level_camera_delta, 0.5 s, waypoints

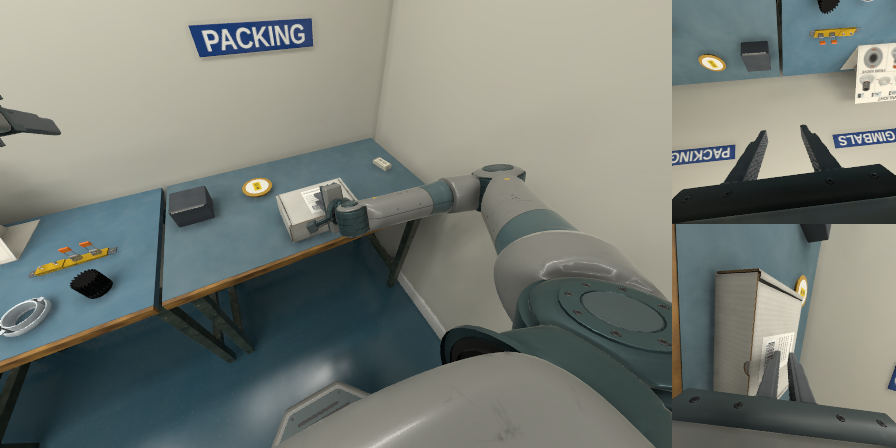R -55 504 573, -36 47 81, -19 -88 43, 14. L -498 171 351, -42 46 79, -87 3 -49, 60. Base. Camera 1409, 0 74 67, 100 0 0

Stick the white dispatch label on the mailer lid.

R488502525500500500500 L500499499500500500500 B500500500
